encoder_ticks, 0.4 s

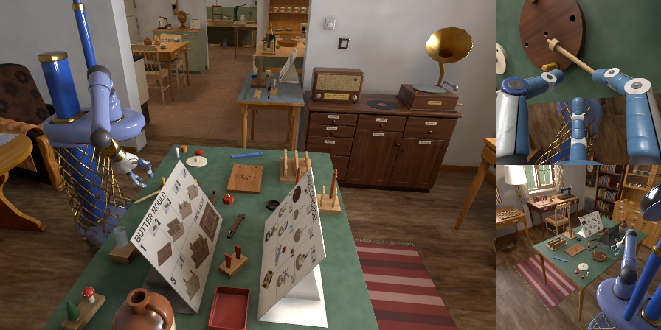R joints 59 62 -9 65 41 67 56, 422 -458 103, 40 31 -87, -68 -54 -50, 43, tips 0 -30 146, 26 15 147, -26 15 147. Torso joints 575. Base. Camera 943 -1521 801, -7 87 -49, 100 9 1
2720,2754,1944,2784,2518,2812,2691,43,0,-30,146,26,15,147,-26,15,147,575,0,0,2048

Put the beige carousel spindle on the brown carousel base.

2719,2754,1943,2783,2518,2811,2690,39,0,-20,145,26,15,147,-26,15,147,575,0,0,2048
